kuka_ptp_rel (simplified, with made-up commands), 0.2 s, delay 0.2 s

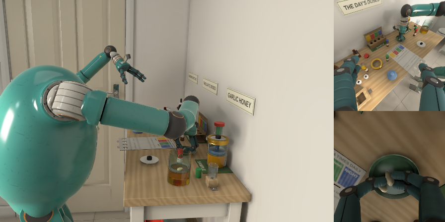R joints 78 32 -55 71 -105 93 -64, 542 -77 5, -3 8 -100, 42 -90 -9, 9, tips 0 -13 128, 12 12 129, -12 13 130. L joints 36 73 17 105 -69 89 -118, 441 320 291, 39 -67 -63, -88 -47 -5, 126, tips 0 75 145, 12 -74 147, -12 -74 147. Torso joints 476. Base. Camera -82 -1032 466, 47 85 -23, 88 -47 4

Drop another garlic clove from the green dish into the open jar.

R: PTP_REL {A1 0.48, A2 1.84, A3 0.62, A4 3.72, A5 0.02, A6 0.82, A7 2.66}
R: GRIP(0.0)
L: PTP_REL {A1 -0.01, A2 0.00, A3 0.01, A4 0.05, A5 0.00, A6 -0.01, A7 0.04}
